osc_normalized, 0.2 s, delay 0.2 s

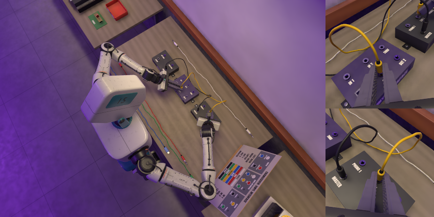R 543 -145 80, 53 44 -73, 66 -75 3, 12. L 482 112 80, 61 -48 -63, -62 -78 0, 12. Base. Camera 139 -371 1459, 11 29 -95, 84 -53 -6

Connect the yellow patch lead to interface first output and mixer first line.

[-0.003, -0.005, -0.032, 0.000, 0.000, 0.000, 0.99, -0.002, 0.004, -0.032, 0.000, 0.000, 0.000, 1.00, 0.000, 0.000, 0.000]
